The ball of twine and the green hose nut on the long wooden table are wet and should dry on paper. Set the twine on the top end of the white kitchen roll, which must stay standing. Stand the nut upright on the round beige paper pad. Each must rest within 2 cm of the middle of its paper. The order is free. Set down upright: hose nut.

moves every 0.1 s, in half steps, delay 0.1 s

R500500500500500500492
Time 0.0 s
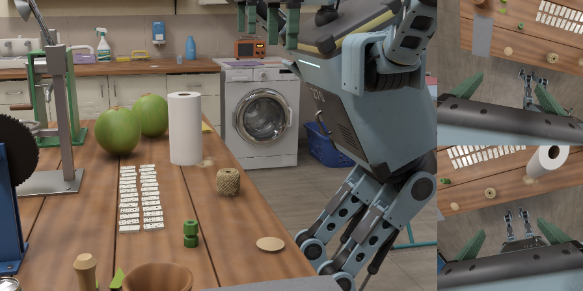C517 R515523590500600501482499598110e513491663 L527524486501600500482500598110e601490482

R497514495
R493536485
R488562472
R485578464
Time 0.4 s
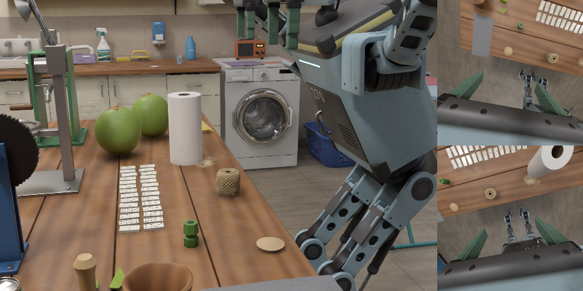C517 R514528588500600501482499598102e512492663 L527524486501600500482500598110e601490482

R485588460e479534473
R484592458e482534471
R484594458
R485592460
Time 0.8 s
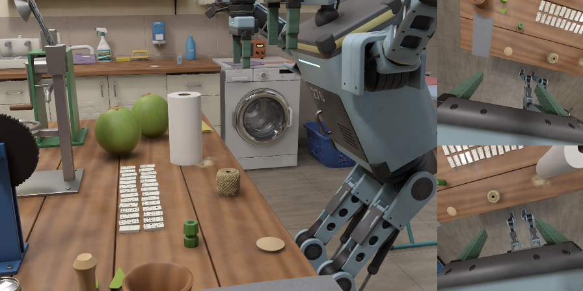C517 R511548579500600501482499598102e508500657 L527524486501600500482500598110e601490482

R482590459
R482592459
R484592458e492542463
R484592458
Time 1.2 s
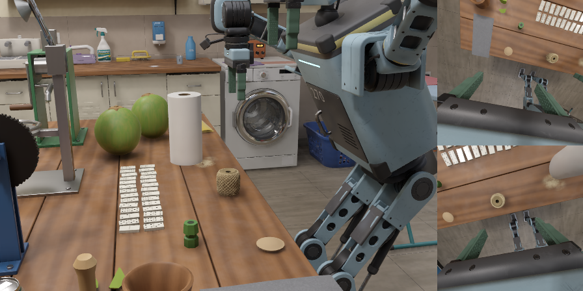C517 R507568571500600501482499598102e504510648 L527524486501600500482500598110e601490482

R483592461
R484594463
R486594466
R490594471498502501500
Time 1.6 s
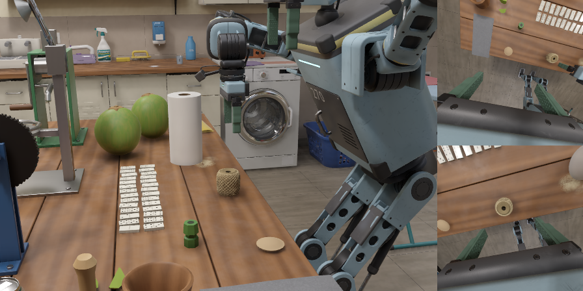C517 R504588562500600501482499598102e503521639 L527524486501600500482500598110e601490482

R492586479
R493574485
R496552493
R498534497
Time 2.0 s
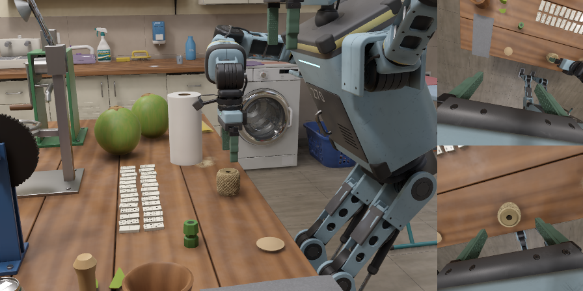C517 R502606558500600501482499598102e503532634 L527524486501600500482500598110e601490482

R500518500
R500508500
hold
hold
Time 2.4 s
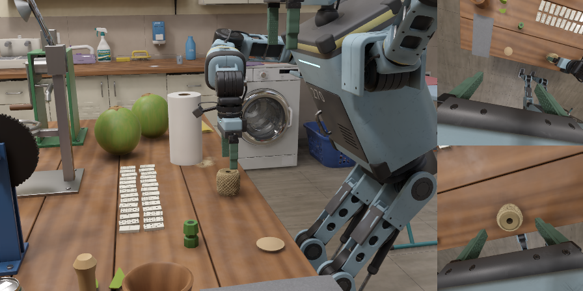C517 R502609558500600500482500598102e503535633 L527524486501600500482500598110e601490482

R500504500
R498526501e501508497
R497554502e500526493
R496570500e501536495
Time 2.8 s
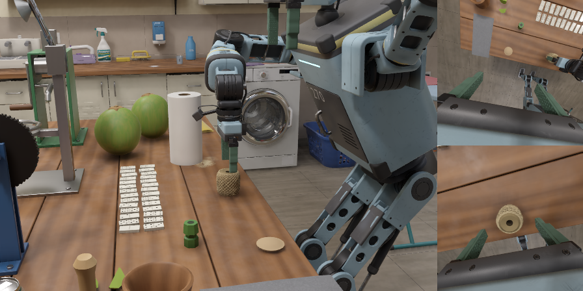C517 R502613558500600500482500598102e503536633 L527524486501600500482500598110e601490482

R497572502499498498500
R498554501
R500534500
R500516500
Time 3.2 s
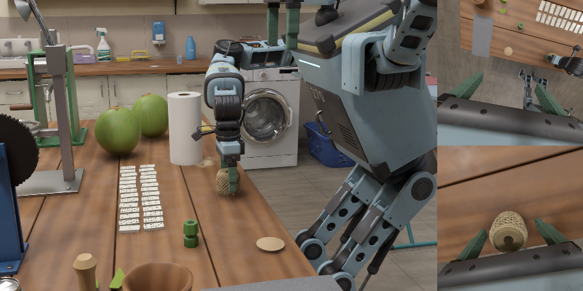C517 R502626558501600500481500598102e503544631 L527524486501600500482500598110e601490482

hold
hold
hold
R500500500500500500460
R500500500500500500460
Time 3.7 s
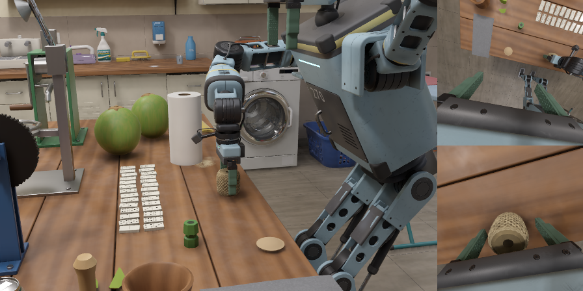C517 R502627558500600500482500598102e503545631 L527524486501600500482500598110e601490482

R500500500500500500460
R500500500500500500471
hold
hold
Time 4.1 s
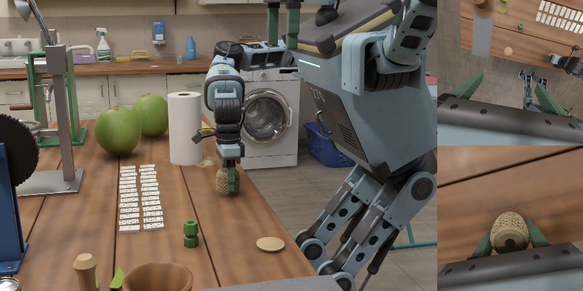C517 R502627558500600500482500598059e503545631 L527524486501600500482500598110e601490482

hold
hold
hold
R498472504500500500497
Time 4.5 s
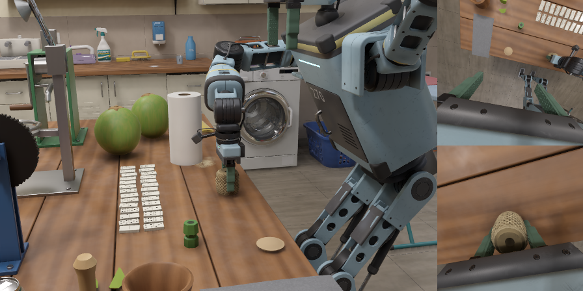C517 R502627558500600500482500598054e503545631 L527524486501600500482500598110e601490482

R494440513
R487416529
R482408544
R475404555
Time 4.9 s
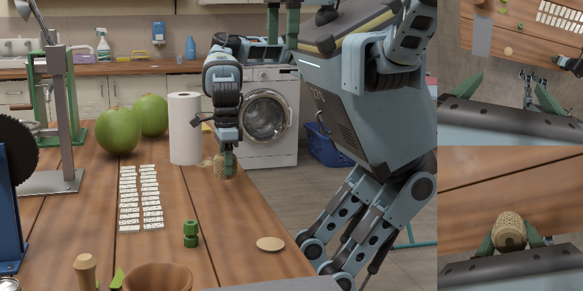C517 R500614563500600500482500598053e501539635 L527524486501600500482500598110e601490482

R473408563
R472412569e491442573 Le498500501
R470418570
R467418574
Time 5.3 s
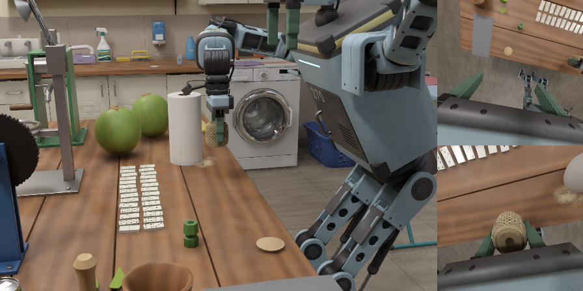C517 R493594576500600500482500598053e498526650 L527524486501600500482500598110e601490482

R467422576
R467424576
R467426576
R463426578e515466571
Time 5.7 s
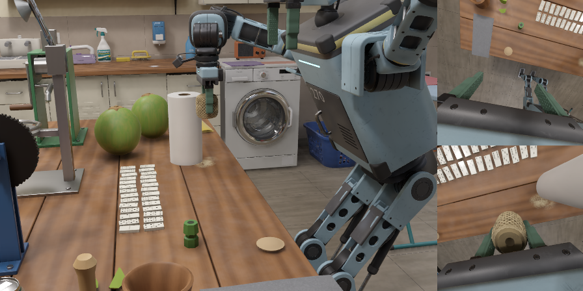C517 R486578593500600500482500598053e498518667 L527524486501600500482500598110e601490482

R463428581e517468567
R464434583501502502500e519474566
R461440587
R459456590
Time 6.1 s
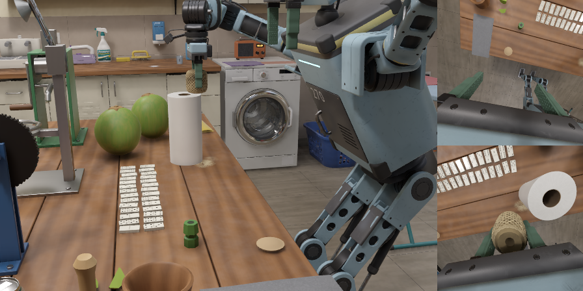C517 R478563611500600500482500598053e501511682 L527524486501600500482500598110e601490482

R457472591
R464504580
R472528562
R482536536e504514526
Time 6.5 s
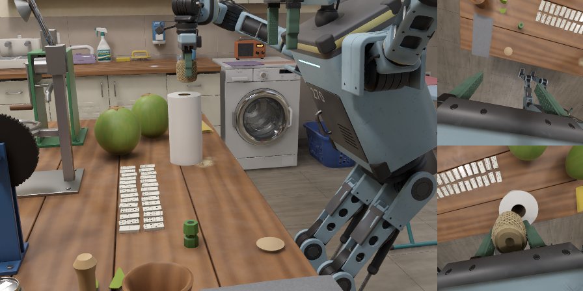C517 R470560629500600500483500598053e505513696 L527524486501600500482500598110e601490482

R492528514
R499514503
hold
hold
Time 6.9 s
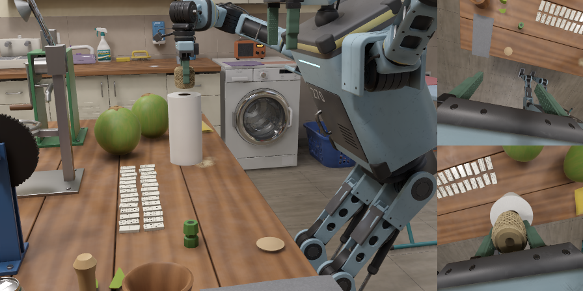C517 R468564632500600500483500598053e505515700 L527524486501600500482500598110e601490482

R493516504
R487528510500498500500
R490528511
R496518505
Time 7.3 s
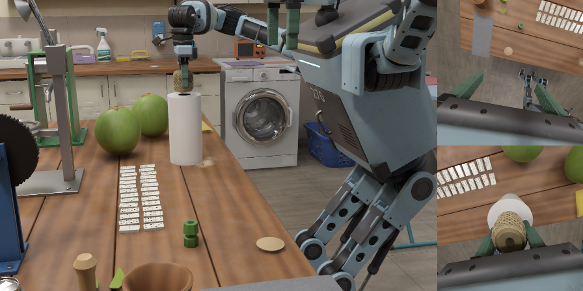C517 R467568634500600500482500598053e505517701 L527524486501600500482500598110e601490482

R501510502
hold
hold
hold
R500502500500500500540
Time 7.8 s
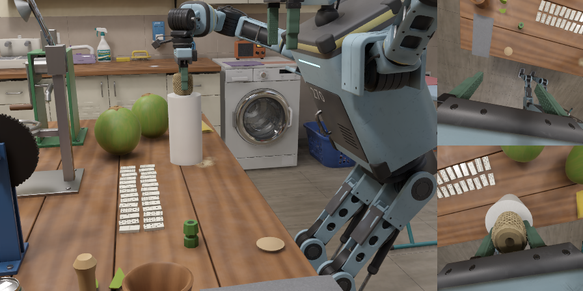C517 R467570634500600500482500598053e504518701 L527524486501600500482500598110e601490482

R500502500500500500540
R500502500500500500537
hold
hold
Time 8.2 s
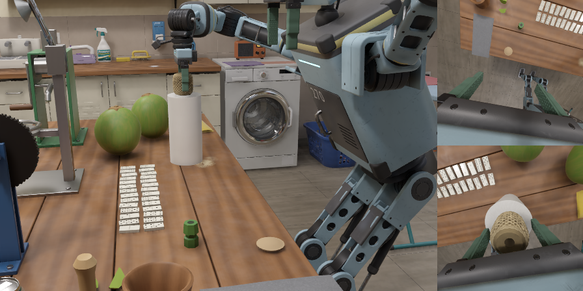C517 R467570634500600500482500598093e504518701 L527524486501600500482500598110e601490482

hold
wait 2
R500476500 L486524499500500500460
R500450500 L471550499
R502426499 L456572496
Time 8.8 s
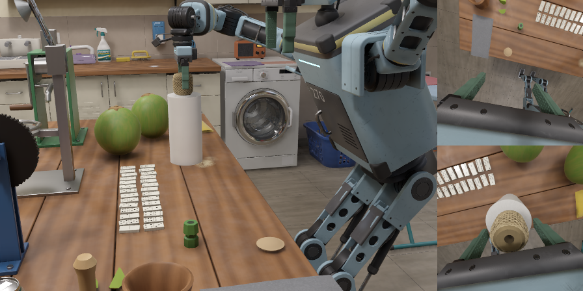C517 R467567634500600500482500598094e505518701 L525528486501600500482500598094e600490482

R507414500e514460492 L447584497
R515414502e517458494 L445592498
R521422504e517464497 L445594498
R521440504 L444592496
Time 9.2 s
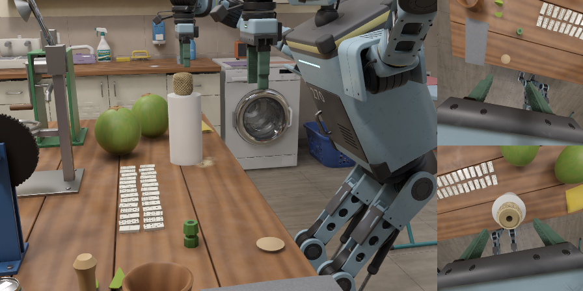C517 R469549634500600500482500598094e507510700 L514546485501600500482500598070e591493480

R515456502 L441592496
R508478502 L442592498
L442594498
L442592498
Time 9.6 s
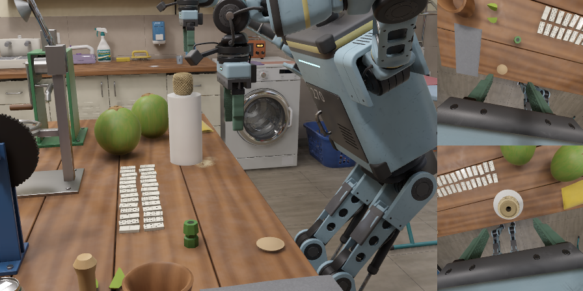C517 R472541635500600500482500598094e509506699 L502566485501600500482501598070e579498480

L442594498
L447594497
L450596498
L452598499
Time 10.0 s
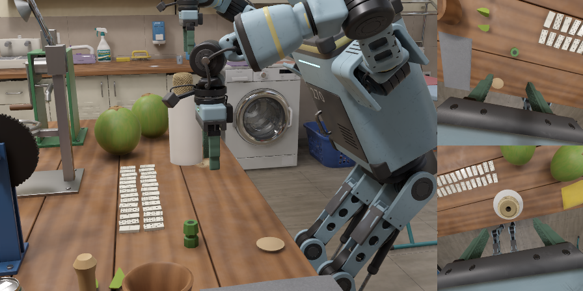C517 R472541635500600500482500598094e509506699 L490587484502600500482501598070e564505481

L457596498e450562502
L467586499502500503500
L479574496
L489550497e488536496
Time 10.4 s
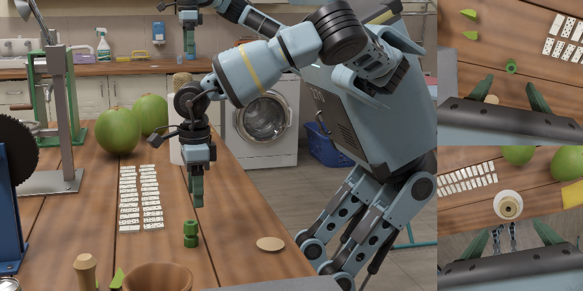C517 R472541635500600500482500598094e509506699 L482607484501600500482500598070e552517482

L496530500e498528492
R500500500 L498514501e500514496
Le499506498
hold
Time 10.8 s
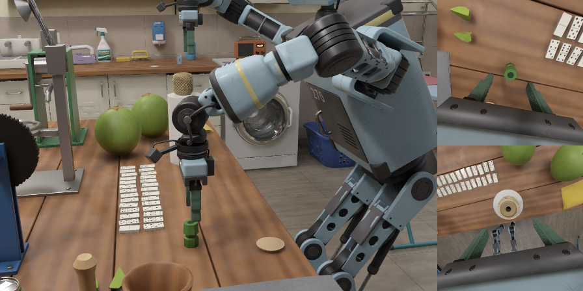C517 R472541635500600500482500598094e509506699 L481613484500600500482500598070e550523482

hold
L497524499
L493548500
L493562500
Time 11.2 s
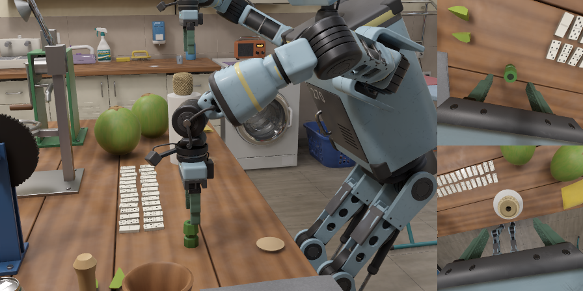C517 R472541635500600500482500598094e509506699 L481616484500600500482500598070e550524482

L495560499498500501500
L497546499
L500528500
L500512500
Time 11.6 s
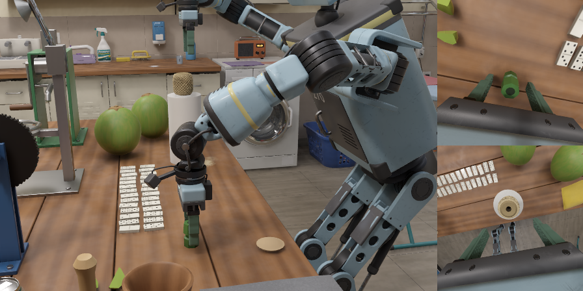C517 R472541635500600500482500598094e509506699 L480627484500600500482500598070e546531483

hold
hold
L500500500500500500460
L500500500500498500460
L500500500500500500460
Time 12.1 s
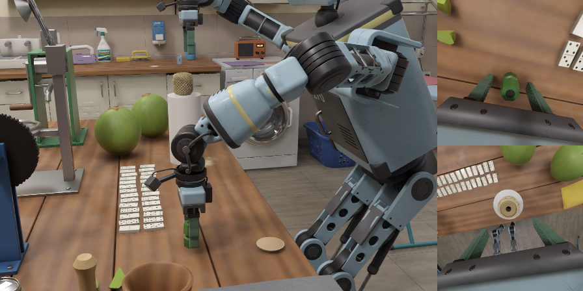C517 R472541635500600500482500598094e509506699 L480628484500600500482500598070e545532483

L500500500500500500470
hold
hold
hold
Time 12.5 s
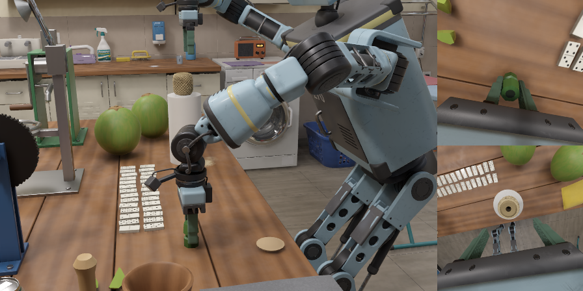C517 R472541635500600500482500598094e509506699 L480628484500600500482500598031e545532483

L500500500500500500493
L500500500500500500504
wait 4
L504476500500500500506
L512452500
L529436498
L555436497
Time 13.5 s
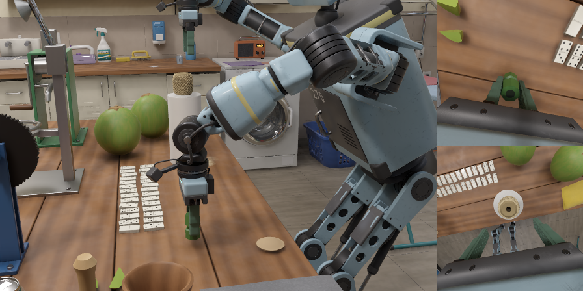C517 R472541635500600500482500598094e509506699 L482621484499600500482500598031e548528482

L578454497
L593476495
L597492495
L600498495
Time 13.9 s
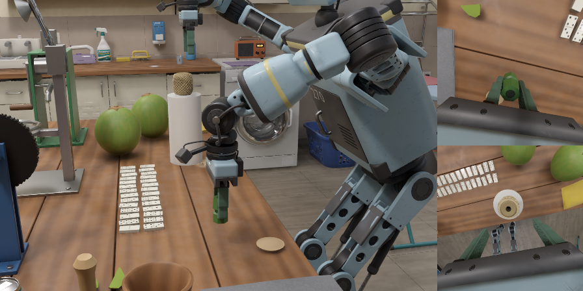C517 R472541635500600500482500598094e509506699 L499613483499600500482500598031e563520474

L600500495
L594504497
L572520499
L544534499
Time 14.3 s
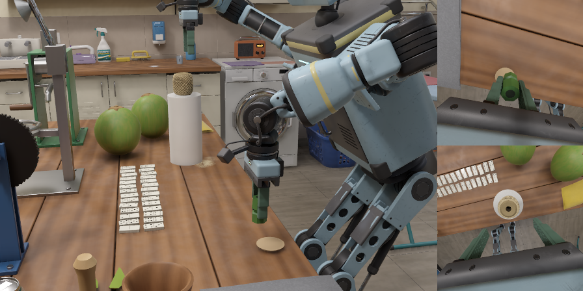C517 R472541635500600500482500598094e509506699 L519613482499600500482500598031e584522466

L522534498
L508524498
L502514499
L500504500
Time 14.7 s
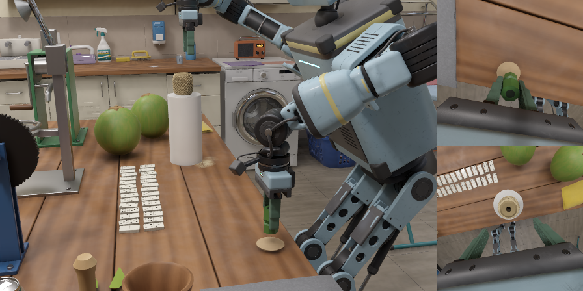C517 R472541635500600500482500598094e509506699 L524620482500600500482500598031e589526465

L500500500500502500500
L500500500
hold
L499502498
L501514497500498500500
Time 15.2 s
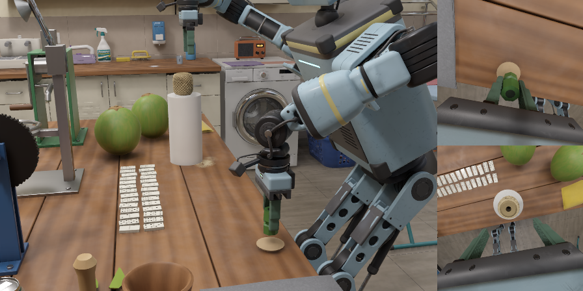C517 R472541635500600500482500598094e509506699 L524620482500600500483500598031e588526465

L500524496
L500524496
L499518498
hold
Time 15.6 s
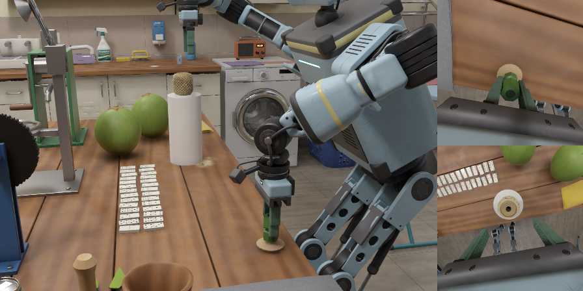C517 R472541635500600500482500598094e509506699 L524624481500600500482500598031e586527465

L500502500
hold
hold
L500500500500500500531
hold
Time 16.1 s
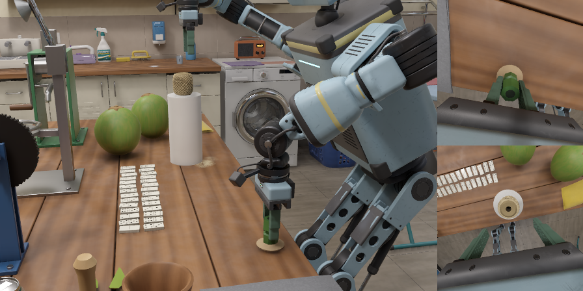C517 R472541635500600500482500598094e509506699 L524625481500600500482500598031e586527465

hold
hold
hold
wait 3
L500480500
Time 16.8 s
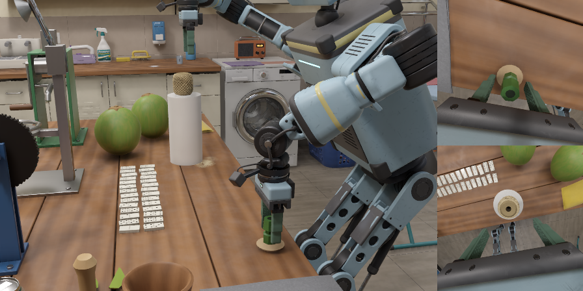C517 R472541635500600500482500598094e509506699 L524625481500600500482500598062e586527465

L502456499
L503434501
L508424502
L514424503
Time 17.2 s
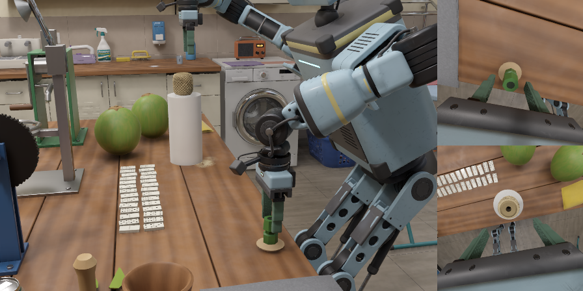C517 R472541635500600500482500598094e509506699 L524617481500600500482500598062e590526465

L521434504e543502497
L520448502e534506498
L517462501
L511482503
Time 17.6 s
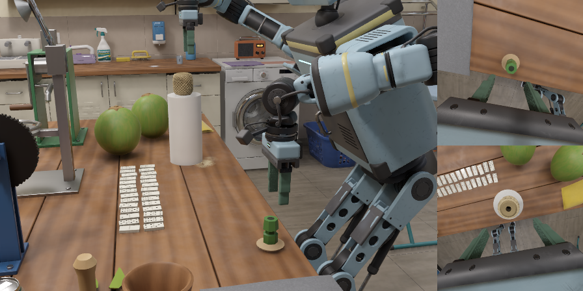C517 R472541635500600500482500598094e509506699 L527602482499600500482500598062e600527464

hold
hold
hold
hold
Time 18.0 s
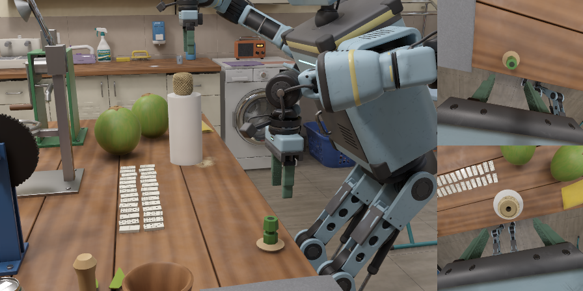C517 R472541635500600500482500598094e509506699 L529600482500600500482500598062e602528464

hold
hold
hold
hold
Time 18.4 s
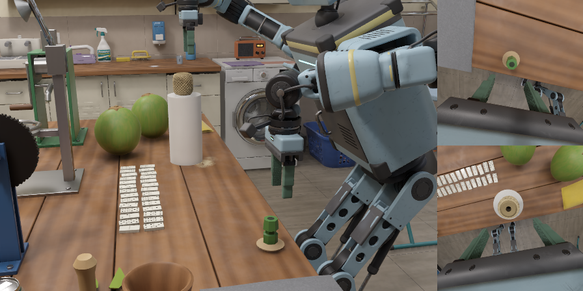C517 R472541635500600500482500598094e509506699 L529600482500600500482500598062e602528464

hold
hold
hold
hold
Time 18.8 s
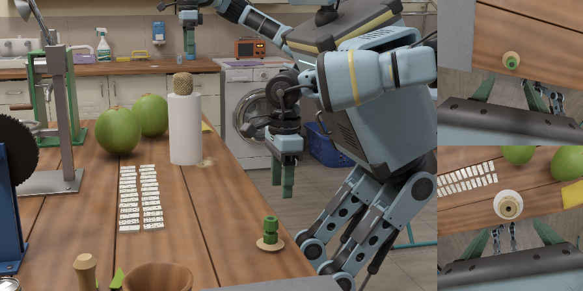C517 R472541635500600500482500598094e509506699 L529600482500600500482500598062e602528464

done
